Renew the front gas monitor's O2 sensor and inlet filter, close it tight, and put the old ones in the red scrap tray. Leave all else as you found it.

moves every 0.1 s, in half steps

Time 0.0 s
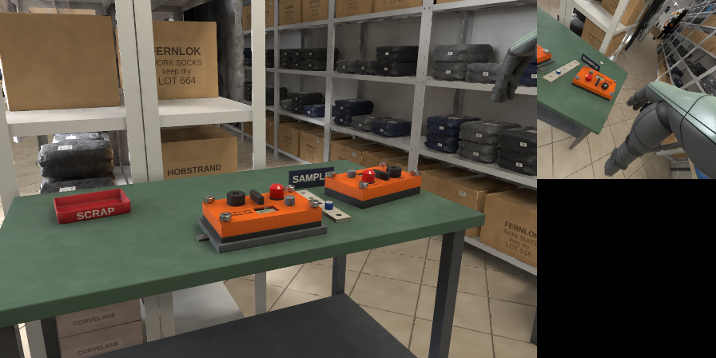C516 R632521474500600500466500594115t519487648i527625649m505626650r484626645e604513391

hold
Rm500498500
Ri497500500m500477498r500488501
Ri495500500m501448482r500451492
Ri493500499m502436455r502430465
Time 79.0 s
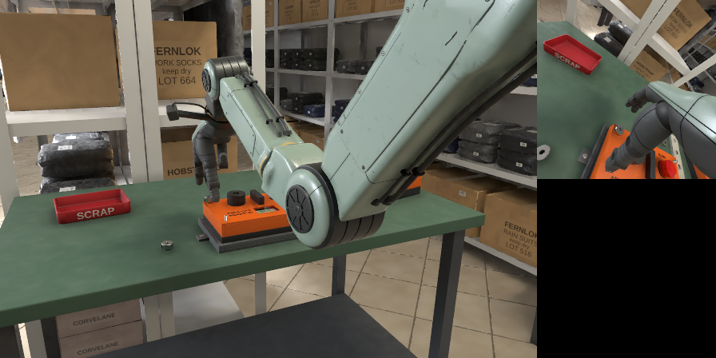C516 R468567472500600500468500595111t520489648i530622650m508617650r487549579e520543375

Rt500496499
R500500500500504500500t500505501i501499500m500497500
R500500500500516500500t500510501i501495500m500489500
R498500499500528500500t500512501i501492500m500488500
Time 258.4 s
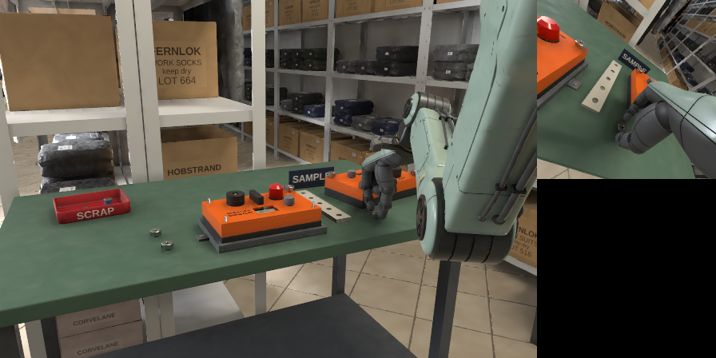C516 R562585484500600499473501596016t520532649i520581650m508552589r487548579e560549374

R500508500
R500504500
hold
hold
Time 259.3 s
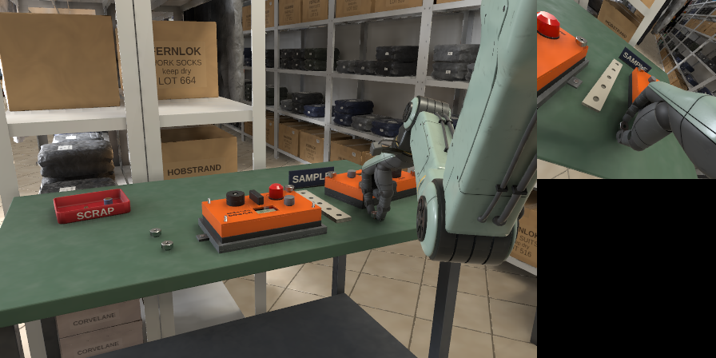C516 R562586484500600500473500596008t520538649i521577650m508552589r487548579e560549374

Rt500504500i501496500
Rt500499500i500496500
Rt500503499i500496499
Rt501509497i501492497m500500497r500501497
Rt501514496i501490497m500500496r500500496
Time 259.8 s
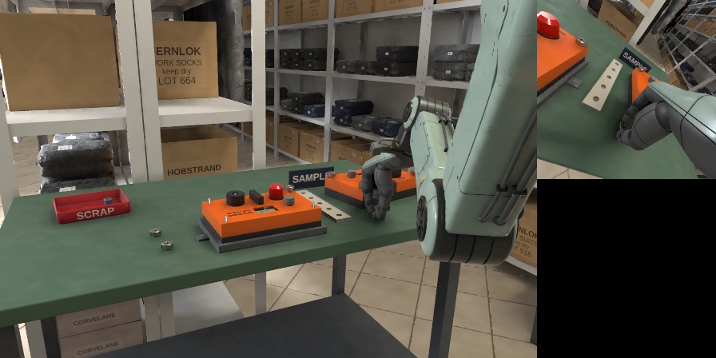C516 R562586484500600500473500596006t520538649i521574650m508552589r487549579e560549374

Ri501490497
Rm500500496r500500497
Ri502488497m500500496r500500497
Rm500500496r500500497
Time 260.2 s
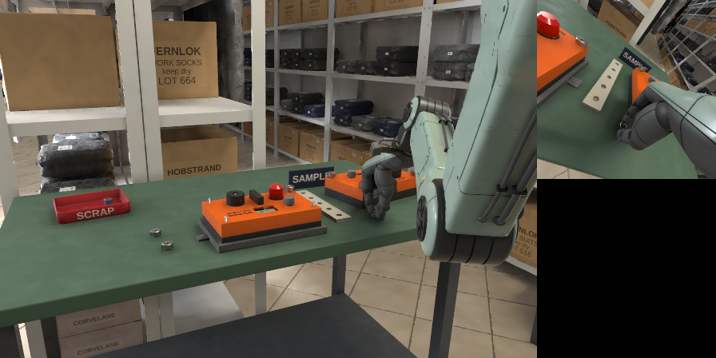C516 R562586484500600500473500596004t520540648i521574650m508553583r487549574e560549374

Rm500500496r500501497
R500498500m500500496r500501497
R500494500
R500488500m500500497r500501497
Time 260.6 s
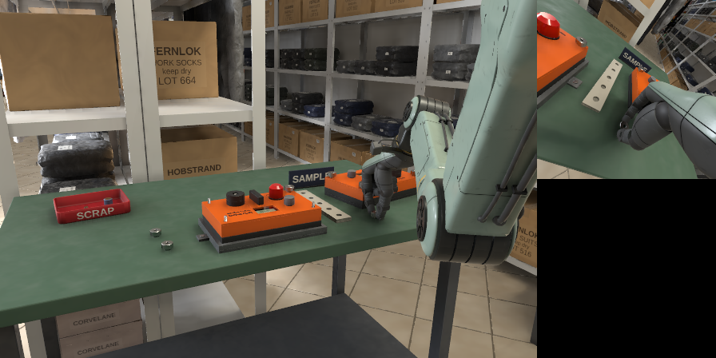C516 R562586484500600500473500596004t519540648i521574650m508553579r487550570e560549374

R500478500
R494470498m500501498r500501498
R470466484
R441466470500498500500
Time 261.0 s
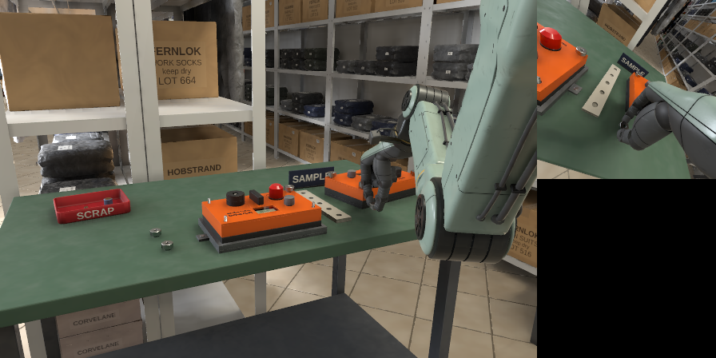C516 R559580482500600500473500596005t519540648i521574650m508554576r487551568e559549374

R430466464
R428464463500498500500
R428464463
R430466466499496502500
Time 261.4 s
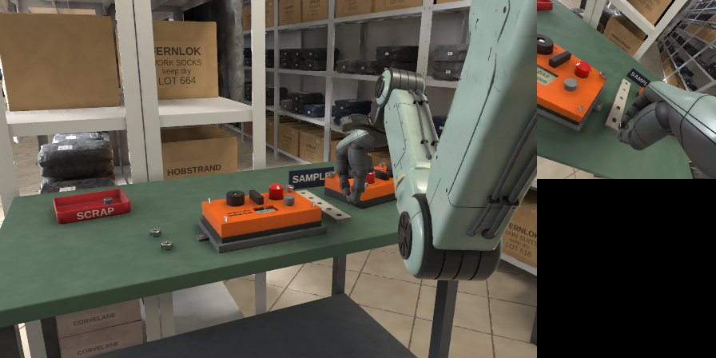C516 R543572474500600501472499596005t519540648i521574650m508554576r487551568e553552369

R430466466
R431466467498498499500
R446474473498498499500
R464484482
